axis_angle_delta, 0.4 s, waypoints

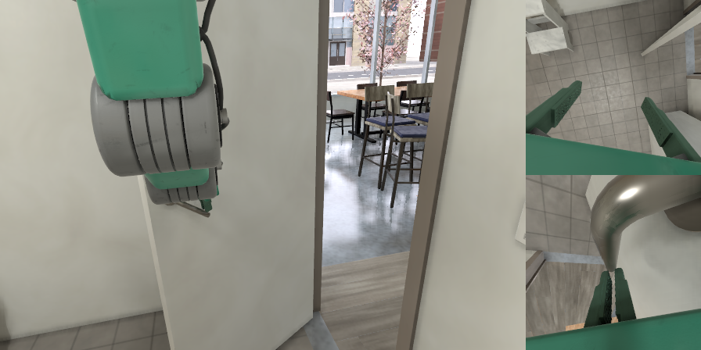R 605 -280 912, 32 -9 -94, 84 48 24, 8. L 374 342 1128, 25 -5 -97, -41 -91 -5, 104. Base. Camera -310 -266 1358, 92 -20 -35, -22 -97 -4

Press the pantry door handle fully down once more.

right position: -0.4 0.0 -0.1; rotation: 0.40 0.87 0.28 1.4; gripper: 0.9
left position: -0.2 0.2 0.0; rotation: 0.67 0.74 -0.03 0.1
base: 0.0 0.0 0.0
